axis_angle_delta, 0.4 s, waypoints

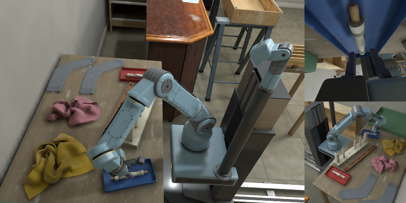R 386 314 826, -48 -13 -87, 27 -96 -1, 33. Camera 359 842 1758, -4 -71 -70, -100 -1 8

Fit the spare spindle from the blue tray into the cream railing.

position: 0.4 -0.4 -2.3; gripper: 2.9
